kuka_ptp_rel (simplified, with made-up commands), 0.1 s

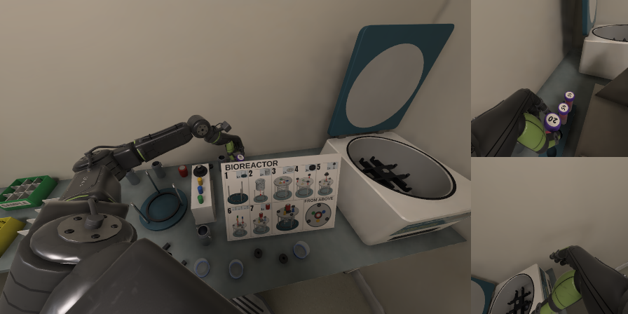R joints 25 95 30 140 -104 104 -36, 353 -377 1313, 85 21 -49, 16 -98 -15, 96, tips 15 -12 123, 21 106 124, 4 106 125, -13 107 122, -28 104 102. L joints 44 63 -44 100 81 -54 32, 513 261 971, -9 -48 -87, -100 7 6, 16, tips 15 -24 124, 15 -65 125, 7 -45 63, -10 -42 56, -22 -42 51. Torso joints 459. Base. Head 30 44. Camera 93 40 1432, 63 36 -69, 50 -87 0

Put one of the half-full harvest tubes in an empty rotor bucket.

L: PTP_REL {A1 -1.27, A2 1.33, A3 1.53, A4 -0.53, A5 0.25, A6 3.05, A7 3.50}
L: GRIP(1.0)
